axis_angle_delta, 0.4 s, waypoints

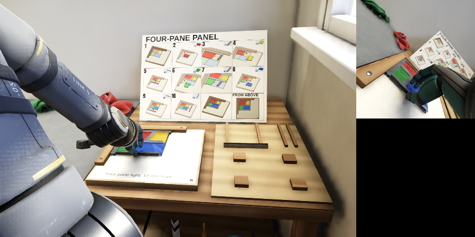R 502 98 896, 29 -1 -96, 96 -1 29, 19, tips 12 23 105, 20 55 105, 5 55 106. Base. Camera -72 -123 1269, 88 16 -44, 14 -99 -7

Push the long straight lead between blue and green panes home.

position: -0.6 -1.8 2.5; rotation: 0.52 -0.86 0.01 2.0; gripper: 1.7; thumb: 0.0 0.2 -0.1; middle: 0.0 0.0 0.0
base: 0.0 0.0 0.0
